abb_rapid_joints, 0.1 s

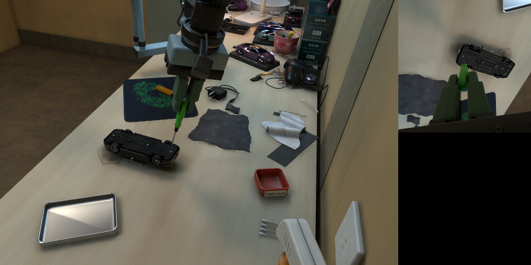R joints 25 45 92 -12 95 170, 440 -260 169, -17 -16 -97, -26 -95 20, 14. Camera 901 -485 484, -70 40 -60, 47 88 4
MoveAbsJ [25.5,45.4,92.0,-12.4,95.0,169.8], vmax, fine, tool0;
g_MoveTo 14.5;

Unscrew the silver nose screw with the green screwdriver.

MoveAbsJ [25.5,45.1,93.1,-12.3,95.0,169.7], vmax, fine, tool0;
g_MoveTo 7.2;
